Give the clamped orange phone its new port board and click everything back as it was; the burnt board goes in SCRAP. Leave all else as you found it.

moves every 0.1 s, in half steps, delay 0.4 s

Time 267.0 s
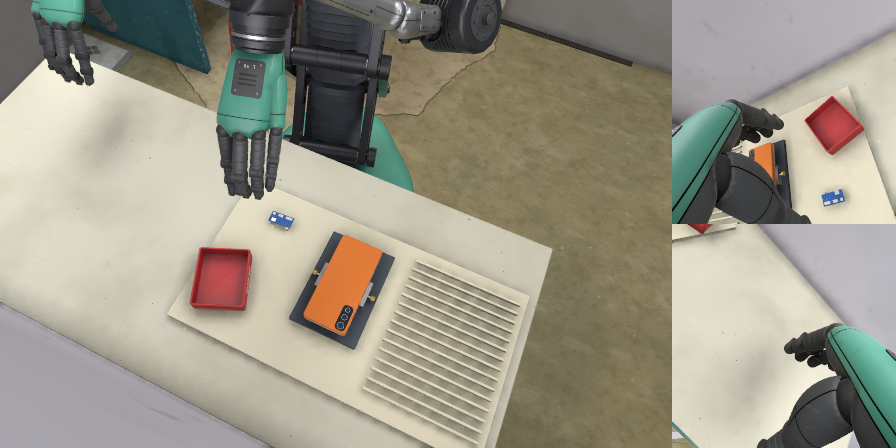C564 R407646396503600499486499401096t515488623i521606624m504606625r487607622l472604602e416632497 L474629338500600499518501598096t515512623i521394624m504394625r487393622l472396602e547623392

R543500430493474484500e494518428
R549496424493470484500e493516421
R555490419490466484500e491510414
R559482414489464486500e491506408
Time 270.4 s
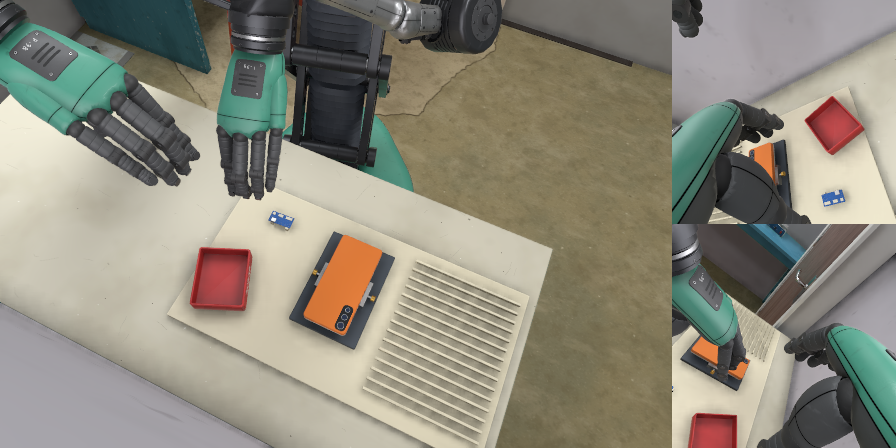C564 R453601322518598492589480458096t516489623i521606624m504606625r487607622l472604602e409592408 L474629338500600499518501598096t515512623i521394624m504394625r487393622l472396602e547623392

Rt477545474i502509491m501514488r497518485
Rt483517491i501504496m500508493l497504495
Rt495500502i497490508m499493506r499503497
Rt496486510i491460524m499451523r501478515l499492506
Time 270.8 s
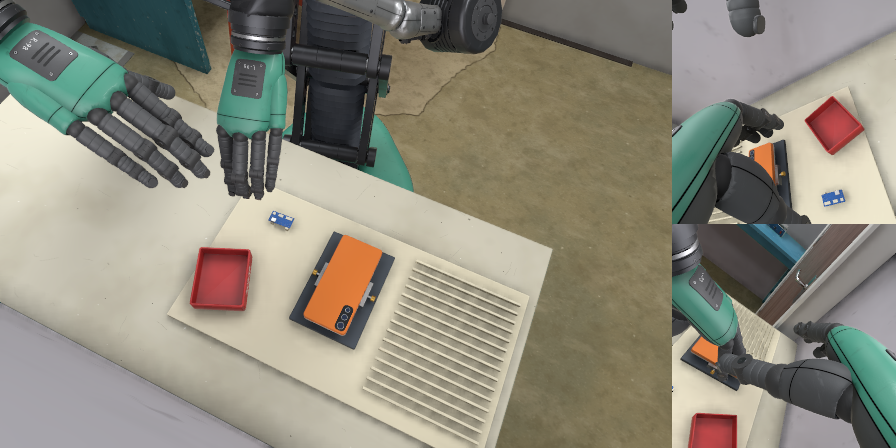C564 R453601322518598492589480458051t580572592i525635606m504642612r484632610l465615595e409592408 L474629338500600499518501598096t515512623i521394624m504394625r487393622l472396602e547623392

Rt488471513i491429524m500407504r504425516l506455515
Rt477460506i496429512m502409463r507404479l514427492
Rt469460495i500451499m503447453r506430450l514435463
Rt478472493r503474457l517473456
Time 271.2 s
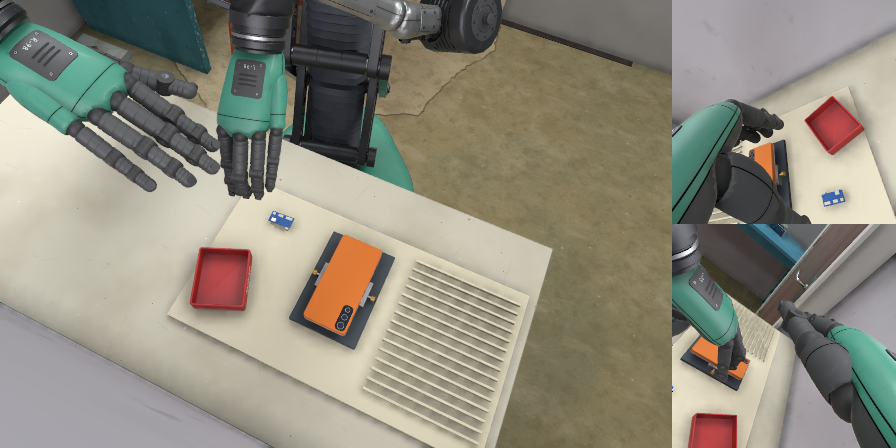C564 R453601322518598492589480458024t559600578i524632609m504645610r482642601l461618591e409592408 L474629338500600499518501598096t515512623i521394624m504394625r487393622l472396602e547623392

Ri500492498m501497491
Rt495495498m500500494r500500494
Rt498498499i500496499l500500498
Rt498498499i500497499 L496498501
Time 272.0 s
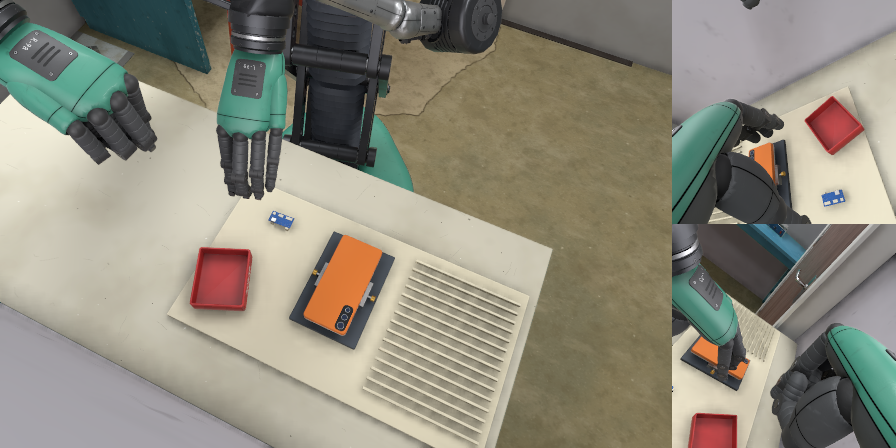C564 R453601322518598492589480458000t523545581i517549625m506544574r490540567l477539560e409592408 L474629338500600499518501598096t515512623i521394624m504394625r487393622l472396602e547623392

L464500521510500496500e495444463
L470502521510494493500e495434460
L483506517510488490500e496422459
L500508506510480487500e499414462
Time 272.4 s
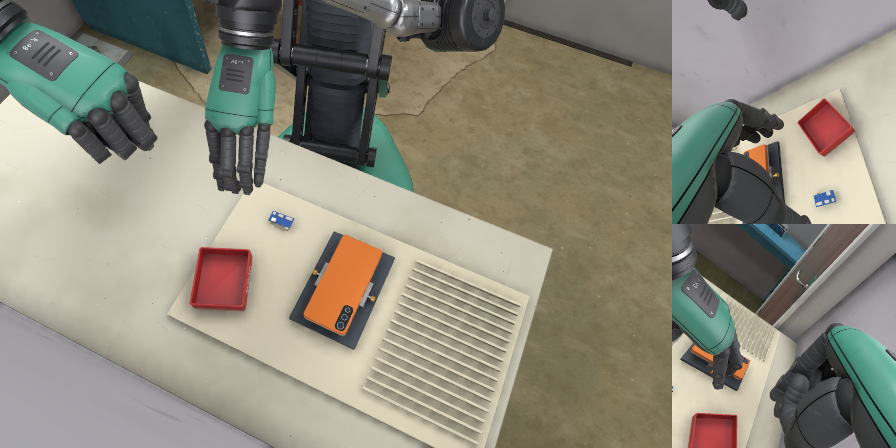C564 R453601322518598492589480458000t521544581i517548624m506544574r490540567l477539560e409592408 L469628341501600502519498598096t515512623i521394624m504394625r487393622l472396602e546616387

L517506492509472486500e502404465
L536500476507462485500e502398470
L554492461503452486500e502392476
L569478447499444487500e504392485
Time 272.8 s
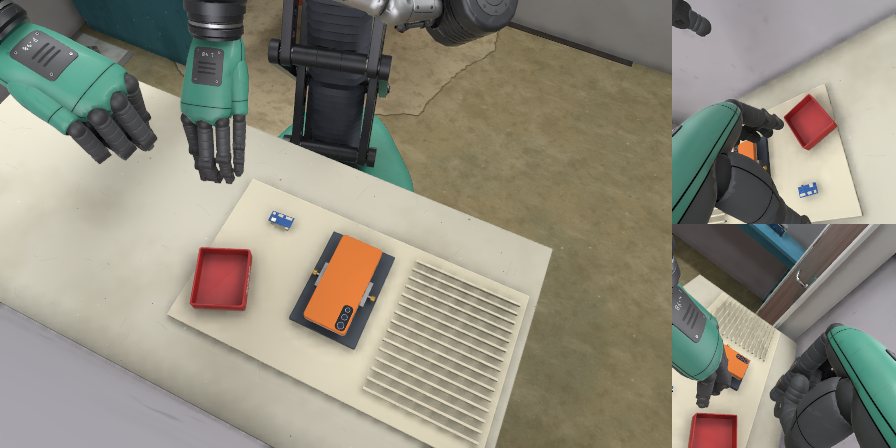C564 R453601322518598492589480458000t521544581i517548624m506544574r490540567l477539560e409592408 L464629345506599509513491599096t515512623i521394624m504394625r487393622l472396602e545601379

L583464439494438489500e510394493
L590448435490432493500e508398500
R501498501e501500499 L590434435486432497500e510402507
Re499498501 L587426440484434501500e510410513
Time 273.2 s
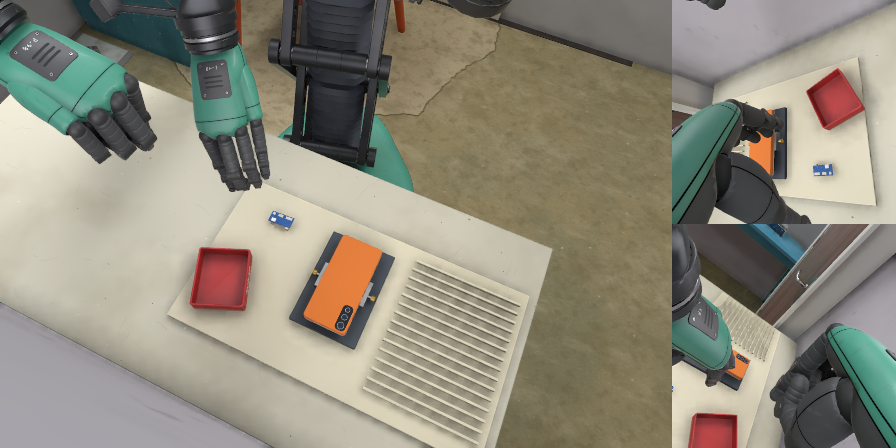C564 R453601322518598492589480458000t521544581i517548624m506544574r490540567l477539560e409592408 L473629339513598515483487598096t515512623i521394624m504394625r487393622l472396602e546579374

L583424447483438503500e511418517
L576424454483444505500e510428519
L563430464484452504500e507444518
L550442474487462504500e504458516
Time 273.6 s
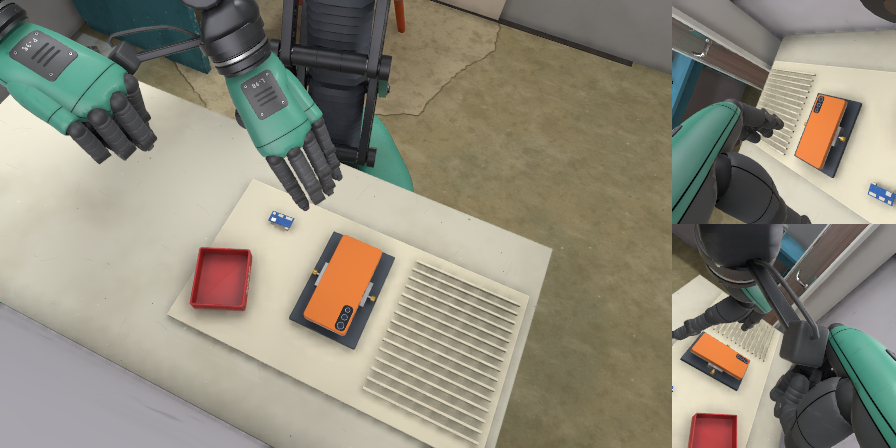C564 R453601322518598492589480458000t521544581i517548624m506544574r490540567l477539560e409592408 L491618326509599513439495579096t515512623i521394624m504394625r487393622l472396602e549559375

L534458483490474504500e506470511
L519476490494486503500e504484507
L507490496
hold
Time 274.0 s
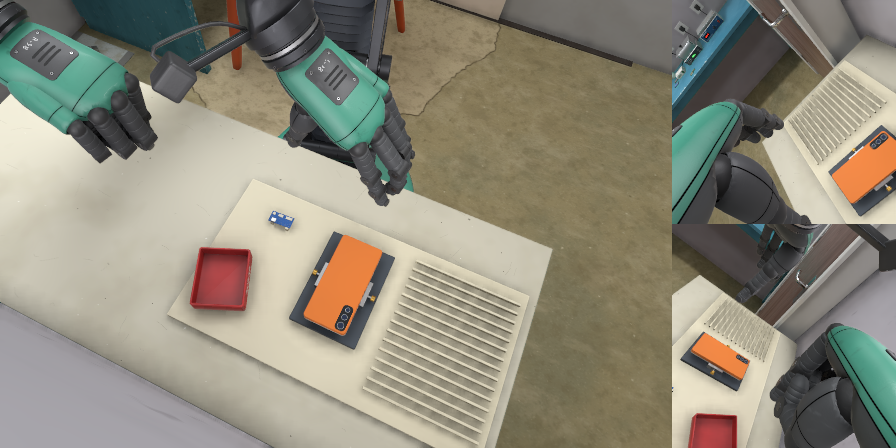C564 R453601322518598492589480458000t521544581i517548624m506544574r490540567l477539560e408592408 L506603317502600504414500550096t515512623i521394624m504394625r487393622l472396602e551547379

hold
L499500501500500500500
hold
R500502500 L501502501
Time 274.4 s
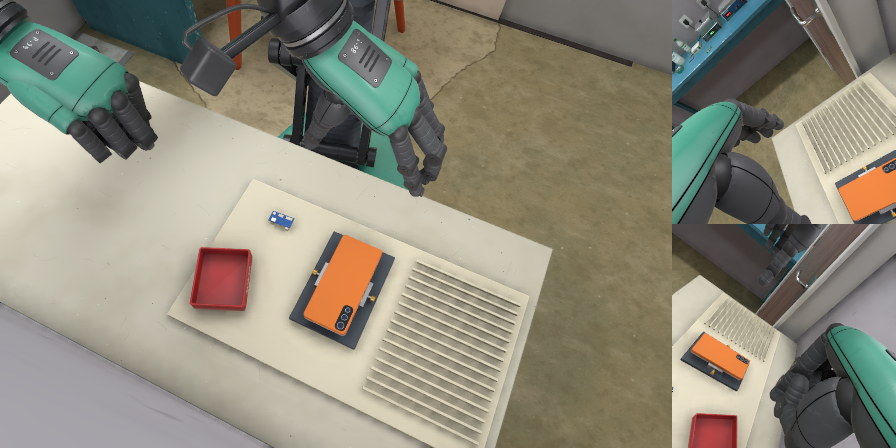C564 R453601322518598492589480458000t521544581i517548624m506544574r490540567l477539560e408592408 L509599315500600500409500542096t515512623i521394624m504394625r487393622l472396602e551545380

R500512500e506520497 L500510500e509528492
R500524500e509538494 L500524500e514554483
R501538499e507554493 L501540499e516572479
R501546496e504558493 L501546496e514576480
R501556499e504564493 L500556497e513584479
R500552500e503562494 L500554500e512578480
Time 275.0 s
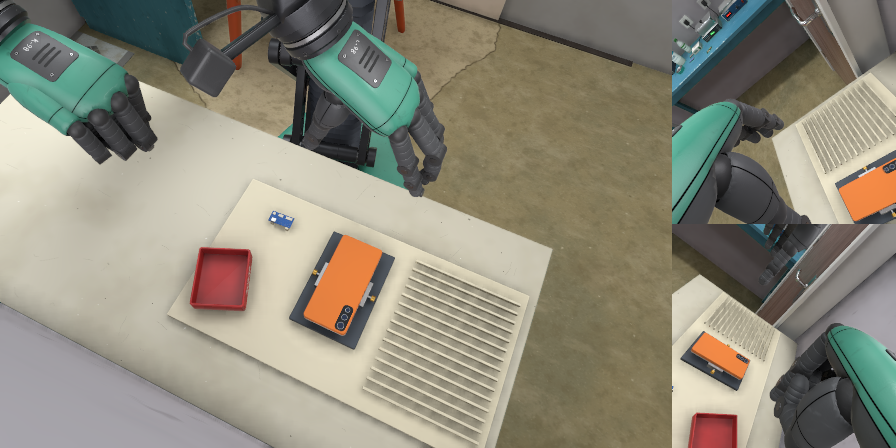C564 R453603322518598492589480458000t521544581i517548624m506544574r490540567l477539560e409596408 L509601315500600500409500542096t515512623i521394624m504394625r487393622l472396602e553550378

R501544501e500556494 L500546503e509568483
R501542501e499552493 L501540501e507562485
R500538500e499550493 L500538500e504554487
R500538500e497548491 L500538500e503544489
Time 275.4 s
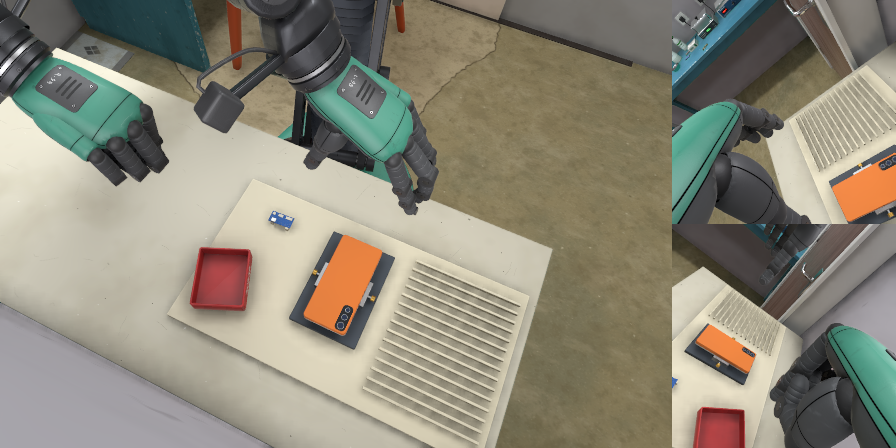C564 R453613322518598492589480458000t521544581i517548624m506544574r490540567l477539560e410609406 L509611314500600500409500542096t515512623i521394624m504394625r487393622l472396602e556566374

R500540500500498500500e497550491 L500542500501500499500e504540490
R499540501e497552491 L500540500e504538490
R500542500e497554491 L500540500e504536490
R500542500e497554491 L500542500e507536490
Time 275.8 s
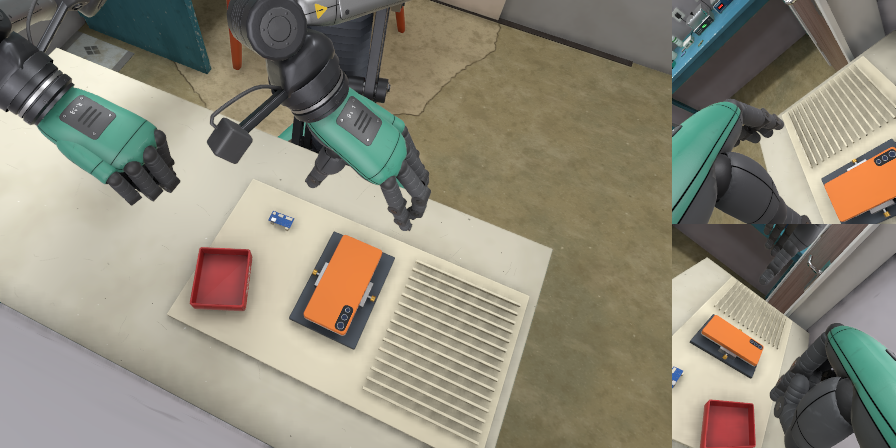C564 R453622322518598492589480458000t521544581i517548624m506544574r490540567l477539560e410619405 L509620314500600500409500542096t515512623i521394624m504394625r487393622l472396602e557577371

R500540500e497554491 L500540500e507536490
R501538501e496552490 L499538501e506536489
R501540501e496554490 L501540501e507534490
R500542500e496556490 L501542501e509536489
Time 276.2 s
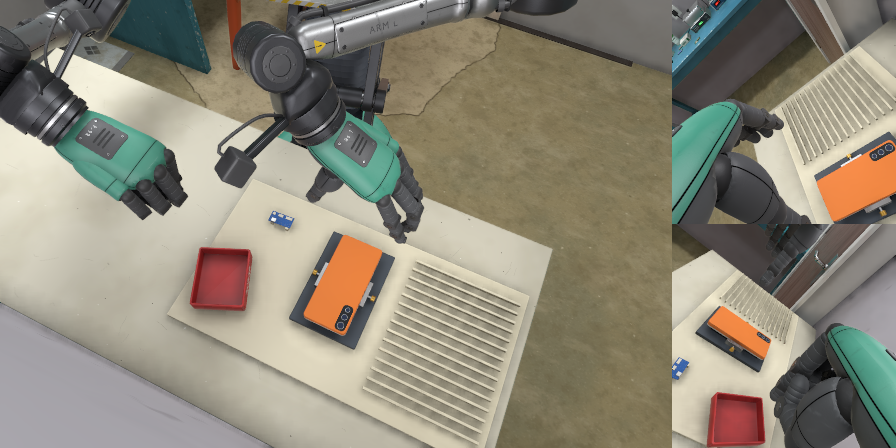C564 R453631322518598492589480459000t521544581i517548624m506544574r490540567l477539560e409631404 L509629314500600501409500542096t515512623i521394624m504394625r487393622l472396602e558585369

R500540500e496556490 L501540501e507536487
R500538500e494556489 L500538500e506534489
R500534503e496556487 L500534500e506532489
R500526503e496552484 L500526503e507532490
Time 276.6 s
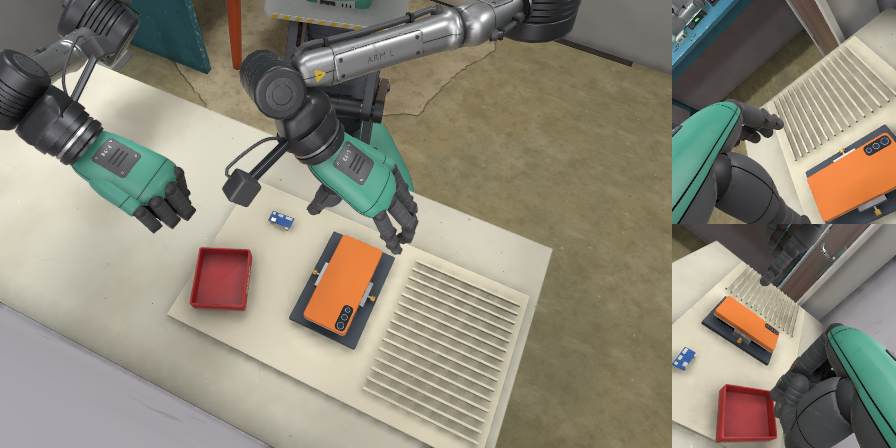C564 R453640322518598492589480459000t521544581i517548624m506544574r490540567l477539560e408642402 L509638314500600501409500542096t515512623i521394624m504394625r487393622l472396602e560593367

R501512501e497534489 L500512503499500501500
R503502503e500514494 L500502503
R501494504
L501500504
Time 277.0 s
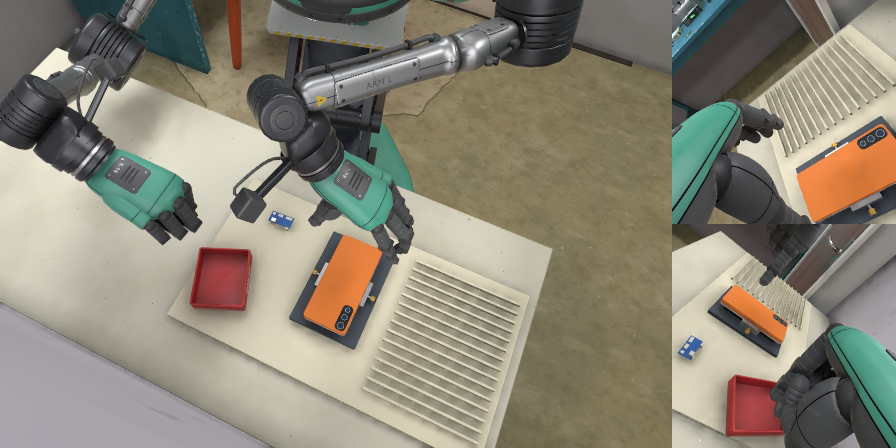C564 R453647322518598492589480459000t521544581i517548624m506544574r490540567l477539560e407654399 L509645314500600501409500542096t515512623i521394624m504394625r487393622l472396602e561600364

R499504501500500500500
hold
R503506497 L499506499t500497501i500503501m500503500r500503500l500502501
R514510492497500494500 L500516500t500496501i500505501m500505500r500505500l500503502e497492503
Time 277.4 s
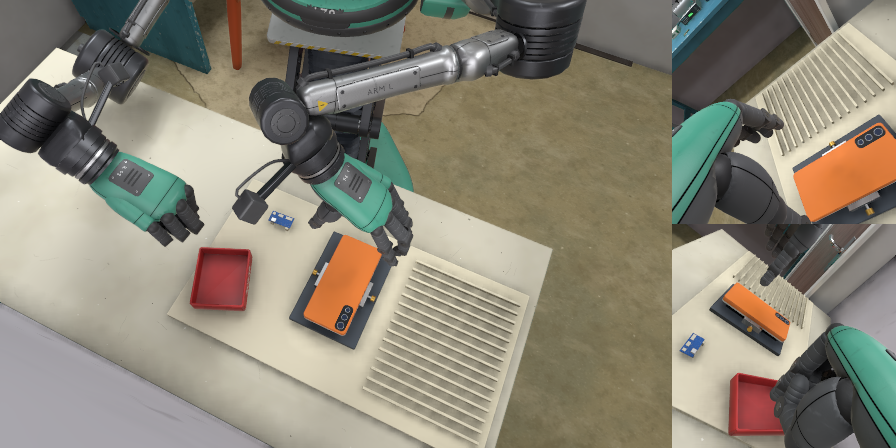C564 R453647322518598492589480459000t521544581i517548624m506544574r490540567l477539560e407655398 L509645315500600500409500542096t515512623i521394624m504394625r487393622l472396602e562601364

R530516485494500489500 L501530501t500495501m500505500r500505500e499488504
R547526477490500481500 L504544501i500502500m500501500r500504500l500502501e500492503
R563532467488502476500 L503552500t500492502i500504501m500502500l500502501e500494503
R574542461485502470500 L503560500499500499500t500499500i500501500m500501500e493496501
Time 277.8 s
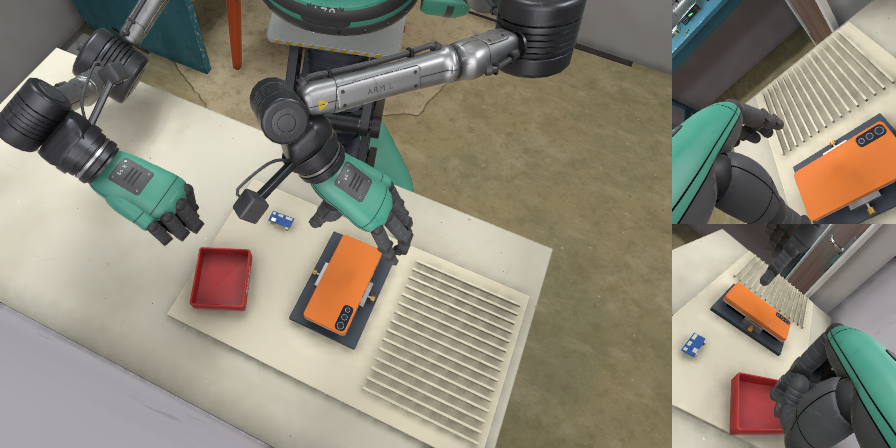C564 R454648322518598492589480459000t521544581i517548624m506544574r490540567l477539560e408656398 L509646315500600500409500542096t515511624i521396625m504396625r488395622l472397603e561600364

R575540460485500470500 L503554500t500494501i500503501m500502500e493496501
R568542467489500477500 L504548501t500490501i500505501m500503500e497506497
R500502500500500500500 L499488501t500487501i500507501m500504500e500500500
Lt500490501
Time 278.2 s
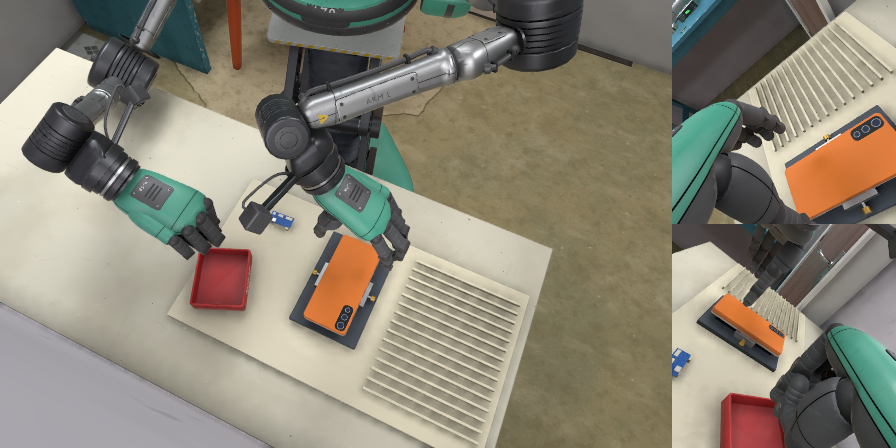C564 R465653316532593485585464460000t521544581i517548624m506544574r490540567l477539560e414663399 L510656315500600500409500542088t515504625i521401626m504399625r488400622l472400605e561598365

Lm500503500
hold
L499502496
R497502497500500500500e493496501
